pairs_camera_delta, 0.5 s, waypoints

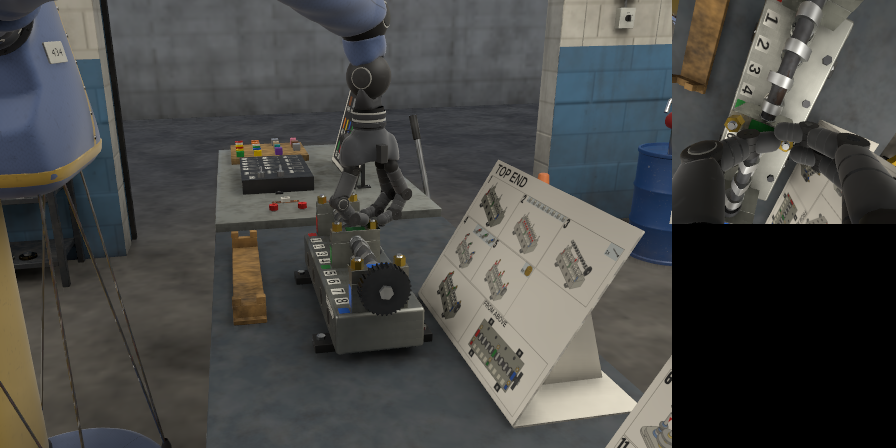R 62 -2 1113, 2 95 32, 87 -18 46, 1, tips 0 -15 159, 15 -1 155, -15 18 161. Base. Camera 513, -2 -95 -31

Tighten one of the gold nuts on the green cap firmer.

position x=+2 y=-7 z=-1 rotation rx=-0.1 ry=+0.2 rz=+0.1 grip=+28 thumb thumb_x=+0 thumb_y=-12 thumb_z=+0 index index_x=+0 index_y=+23 index_z=+4 middle middle_x=+0 middle_y=+10 middle_z=+0 | base forward=+0 left=+0 turn_left=+0.0
